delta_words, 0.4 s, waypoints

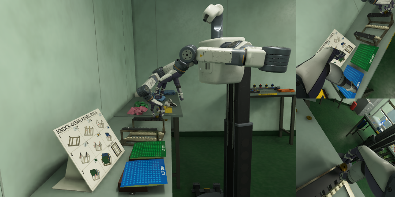R 49 382 1538, 0 100 0, 93 0 38, 34, tips 15 22 125, 23 70 125, 6 71 126, -10 40 66, -22 39 60. L 97 161 995, 0 100 0, 81 0 -59, 96, tips 15 12 123, 21 -106 124, 4 -106 125, -13 -107 122, -28 -104 102. Base. Camera 1336, -1 16 99, 100 5 0

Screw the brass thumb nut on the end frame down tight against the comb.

R left 1 tipaway 0 close 12t500506500i500495500m500494500r500500500l501500500 L right 0 B500500500
